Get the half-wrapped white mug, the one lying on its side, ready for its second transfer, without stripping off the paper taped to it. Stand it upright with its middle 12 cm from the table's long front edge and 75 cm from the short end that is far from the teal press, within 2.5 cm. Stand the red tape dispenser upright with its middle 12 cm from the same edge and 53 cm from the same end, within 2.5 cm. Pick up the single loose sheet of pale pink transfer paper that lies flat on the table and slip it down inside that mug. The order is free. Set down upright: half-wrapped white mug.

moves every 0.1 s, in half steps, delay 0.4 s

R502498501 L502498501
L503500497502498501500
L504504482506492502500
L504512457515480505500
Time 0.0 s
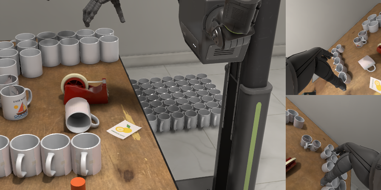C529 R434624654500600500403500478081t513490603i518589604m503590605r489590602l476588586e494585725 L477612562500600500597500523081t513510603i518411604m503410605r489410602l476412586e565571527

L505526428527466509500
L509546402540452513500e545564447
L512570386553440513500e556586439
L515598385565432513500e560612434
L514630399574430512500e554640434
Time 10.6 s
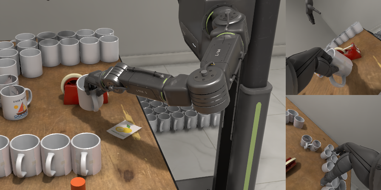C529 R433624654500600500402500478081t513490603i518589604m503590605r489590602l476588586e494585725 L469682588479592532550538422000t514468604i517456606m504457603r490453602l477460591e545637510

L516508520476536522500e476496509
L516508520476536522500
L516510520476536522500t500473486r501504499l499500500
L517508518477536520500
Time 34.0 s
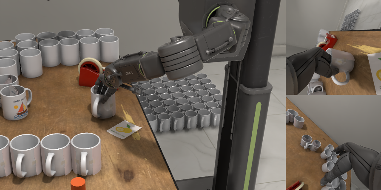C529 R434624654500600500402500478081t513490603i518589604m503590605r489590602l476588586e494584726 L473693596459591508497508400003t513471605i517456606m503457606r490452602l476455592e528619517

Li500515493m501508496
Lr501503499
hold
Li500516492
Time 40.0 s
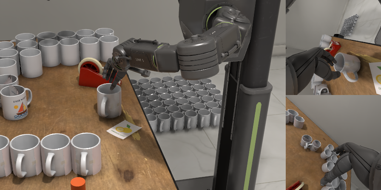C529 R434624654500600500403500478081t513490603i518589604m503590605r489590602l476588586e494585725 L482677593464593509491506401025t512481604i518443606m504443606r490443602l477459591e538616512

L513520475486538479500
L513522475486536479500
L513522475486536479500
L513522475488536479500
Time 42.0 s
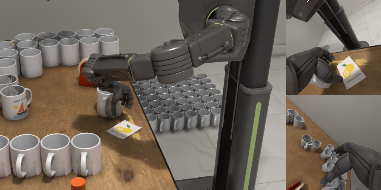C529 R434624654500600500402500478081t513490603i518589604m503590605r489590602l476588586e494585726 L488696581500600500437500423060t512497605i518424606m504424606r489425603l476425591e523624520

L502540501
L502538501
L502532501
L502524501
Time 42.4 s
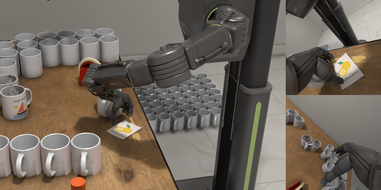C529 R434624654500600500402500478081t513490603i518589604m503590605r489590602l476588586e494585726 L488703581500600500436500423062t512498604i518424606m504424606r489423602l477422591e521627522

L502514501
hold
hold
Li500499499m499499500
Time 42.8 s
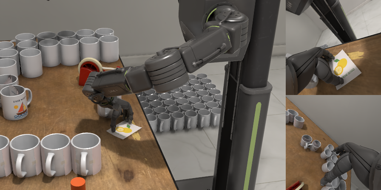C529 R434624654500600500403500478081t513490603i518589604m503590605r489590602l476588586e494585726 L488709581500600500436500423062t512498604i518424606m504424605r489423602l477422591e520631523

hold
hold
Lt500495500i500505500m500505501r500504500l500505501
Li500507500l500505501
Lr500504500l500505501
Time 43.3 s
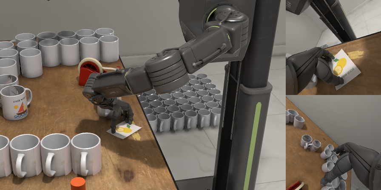C529 R434624654500600500403500478081t513490603i518589604m503590605r489590602l476588586e494585725 L488709581500600500436500423062t512498604i518423605m504424605r489423602l477422591e520631523

Lt501495500i500506500r500504500l500502499
Lt500495500i500506500m500505500r500504500
Lt500495500m500502500r500505500
Lt500494500i500505500m499500500r500505500l499502499
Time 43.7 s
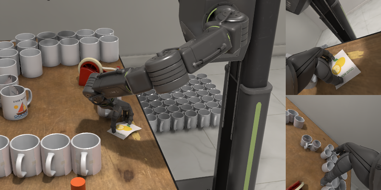C529 R434624654500600500402500478081t513490603i518589604m503590605r489590602l476588586e494585725 L488709581500600500436500423056t512496604i518429605m504425605r490426602l478430593e520631523

Li500505500r500505500l500505500
Lt500494500r500505500l500506500
Lt501494500r500505500l500506500
Lr500505500l500505500
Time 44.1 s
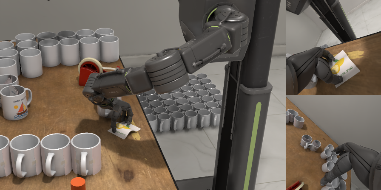C529 R434624654500600500402500478081t513490603i518589604m503590605r489590602l476588586e494585725 L488709581500600500436500423051t512493604i518432605m504427605r490432602l477430592e520631523

Lt501495500i500505500r500506500l500505500
Lt500495500r500506500l500505500
Lt500495500i500500501r500506500l500505500
Lt500495500r500506500l500505500
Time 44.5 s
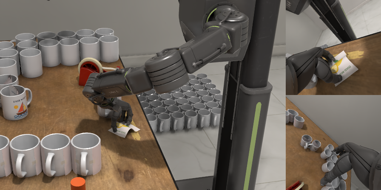C529 R434624654500600500403500478081t513490603i518589604m503590605r489590602l476588586e494585725 L488709581500600500436500423047t512490604i518433605m503427605r490438603l477438592e520631523

Lt500495500i500499500r500506500l500505500
Lt500495500r500506500l500505500
Lr500505500l500505500
Lt500495500
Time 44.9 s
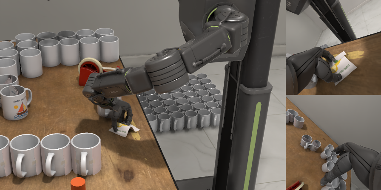C529 R434624654500600500402500478081t513490603i518589604m503590605r489590602l476588586e494585725 L488709581500600500436500423044t512486604i518434606m503426605r490445603l477443592e520631523

hold
Lt500495500
Lt500494500
hold
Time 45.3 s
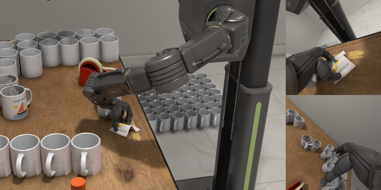C529 R434624654500600500403500478081t513490603i518589604m503590605r489590602l476588586e494585725 L488709581500600500436500423043t512484605i518433605m503426605r490451603l477450592e520631523

Lt500493500
hold
Lt500492499
Lt500491499
hold
hold
hold
Lt501493499
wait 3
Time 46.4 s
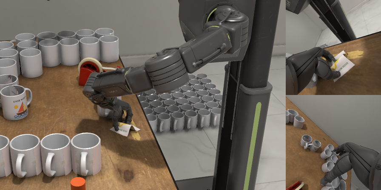C529 R434624654500600500402500478081t513490603i518589604m503590605r489590602l476588586e494585725 L488709581500600500436499423037t512478605i518433605m503426605r490451603l477450592e520631523

hold
Lt501497499i500502500m501501500r500488500l500488501
Lt501491497i500505499m501503500r500484500l500483500
Lt502484495i500509499m501505500
Lt502484495i500509499
Li500508499m500504500l500498500
Li500507499m500504500r500501499l500502500
Lt500497499m500504500r500502499l500503500
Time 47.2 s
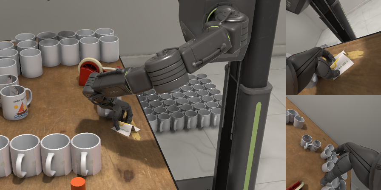C529 R434624654500600500402500478081t513490603i518589604m503590605r489590602l476588586e494585725 L488709581500600500436500423029t513472603i518434605m503427605r489440603l477438592e520631523

Lt500498500i500505500r500503500
Lt500498500m500502501l500502500
Lt500498500i500504500r500502500l500502500
Lt500497499i500504499m500502500r500502500l500502500
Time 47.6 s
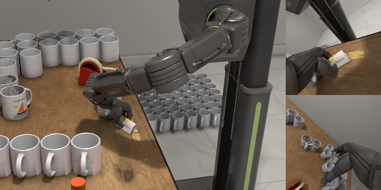C529 R434624654500600500402500478081t513490603i518589604m503590605r489590602l476588586e494585725 L488709581500600501436501423010t515459599i518442604m504432604r490436602l477434592e520631523

Li500504499m500502500r500502500l500502500
Lt500498500m500502500r500502500l500502500
hold
Lt500498500
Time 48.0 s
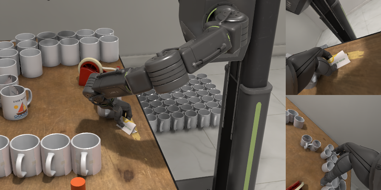C529 R434624654500600500403500478081t513490603i518589604m503590605r489590602l476588586e494585725 L488709581500600500436501423004t515457599i518445604m504435604r490439602l477437592e520631523

Lt500497499i500504499m500502500r500501500l500501500
Lr500502500
hold
Lr500501500
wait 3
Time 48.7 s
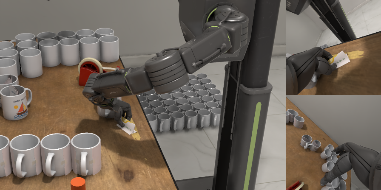C529 R434624654500600500402500478081t513490603i518589604m503590605r489590602l476588586e494585725 L488709581500600500436500423003t515456599i518445604m504436604r490442602l476440592e520631523

hold
L503496499
L503484499
L503468499l500501500
L502452501t500497499i499505499m500501500
L502448501e504470495
L502452501r500501500
L502466501t500496499i500506499l501501500
Lm500501500
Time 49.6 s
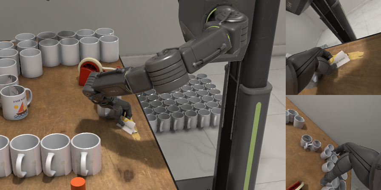C529 R433624654500600500403500478081t513490603i518589604m503590605r489590602l476588586e494585725 L488707581500600500436500423002t515456599i518445604m504438604r490442602l476440592e521629522

Lt500496498r500501500
L502498501t500495498i500507498m500502500l500501500
Lr500502500l500501500
Lr500501500
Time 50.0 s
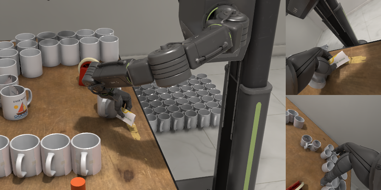C529 R434624654500600500402500478081t513490603i518589604m503590605r489590602l476588586e494584726 L488699581500600500436500423002t514456600i517445605m504439604r490443602l477441592e522625521

L502496501r500501500l500501500
L502486501505498510500t500494497i500508498r500501500l500501500
L503472503511496518500
L503456503518492529500
L503446503520492536500
L503440503523490539500m500501500
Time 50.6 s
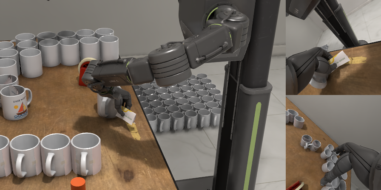C529 R434624654500600500402500478081t513490603i518589604m503590605r489590602l476588586e494584726 L488699581500600500436500423000t514456600i518445605m504441604r490444602l477443592e522625521

L503440505522490541500
L502442507525490540500e572492467
L501444509522490541500l500501500
L501448511523490539500
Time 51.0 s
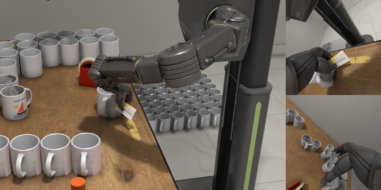C529 R434624654500600500403500478081t513490603i518589604m503590605r489590602l476588586e494584726 L488691582483598509440497420000t514456600i518445605m504441604r490445602l477443592e532623514

L499454515522490541500
L496460518525492540500
L492466523524492542500
L489470526524492542500
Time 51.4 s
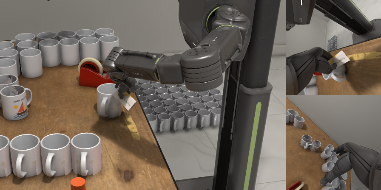C529 R434624654500600500403500478081t513490603i518589604m503590605r489590602l476588586e494585725 L487681583459589520446494416000t514456600i518445605m504442604r490445602l477444592e545622509

L488476530524490542500
L484484535524490542500
L482492541523490539500
L479498544522490541500
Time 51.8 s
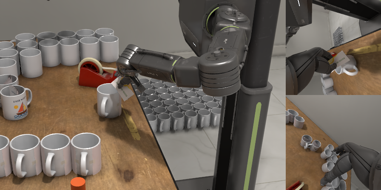C529 R434624654500600500403500478081t513490603i518589604m503590605r489590602l476588586e494585725 L485674587439574529452494413000t514456600i518445605m504442604r490445602l477444592e553624506

L478502547522490541500
L475506551524492542500
L474510553523492539500
L479524544520492534500
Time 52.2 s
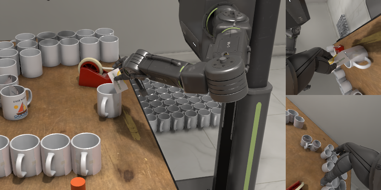C529 R434624654500600500403500478081t513490603i518589604m503590605r489590602l476588586e494585725 L481671593422553533458495409000t514455600i518445605m504442604r490445602l477444592e554628506

L487538534516494528500
L496552518509496518500
L503558503
L506556496501498503500
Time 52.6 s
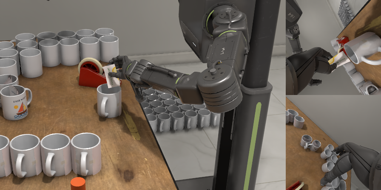C529 R434624654500600500402500478081t513490603i518589604m503590605r489590602l476588586e494585725 L476671601410528534464498407000t514455600i518445605m504442604r490445602l477444592e551640509

L508550496
L505532497
L503516499
L502504501
